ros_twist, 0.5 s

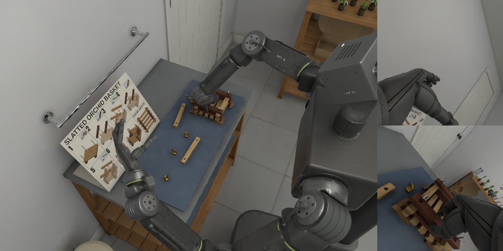R 484 -385 83, -10 2 -100, -8 -100 -1, 9, tips 15 23 105, 14 52 106, 6 38 52, -8 36 47, -18 35 43. L 567 116 510, -7 -99 15, -95 2 -30, 81, tips 13 10 103, 18 -89 104, 3 -89 105, -11 -90 102, -24 -88 86. Base. Camera 280 551 1195, 19 -57 -80, -95 -30 0

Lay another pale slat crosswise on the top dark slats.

right_twist: {linear: {x: 0.022, y: 0.007, z: 0.136}, angular: {x: 0.00, y: 0.07, z: 0.27}}
right_gripper: {position: 0.026}
right_thumb: {thumb_x: -0.003, thumb_y: -0.023, thumb_z: 0.000}
right_index: {index_x: -0.001, index_y: 0.028, index_z: -0.001}
right_middle: {middle_x: 0.000, middle_y: -0.001, middle_z: 0.009}
right_ring: {ring_x: 0.000, ring_y: -0.005, ring_z: 0.011}
right_little: {little_x: -0.001, little_y: -0.002, little_z: 0.006}
left_twist: {linear: {x: 0.000, y: 0.000, z: 0.000}, angular: {x: 0.00, y: 0.00, z: 0.00}}
left_gripper: {position: 0.081}
left_thumb: {thumb_x: 0.000, thumb_y: 0.000, thumb_z: 0.000}
left_index: {index_x: 0.000, index_y: 0.000, index_z: 0.000}
left_middle: {middle_x: 0.000, middle_y: 0.000, middle_z: 0.000}
left_ring: {ring_x: 0.000, ring_y: 0.000, ring_z: 0.000}
left_little: {little_x: 0.000, little_y: 0.000, little_z: 0.000}
cmd_vel: {linear: {x: 0.000, y: 0.000}, angular: {z: 0.000}}
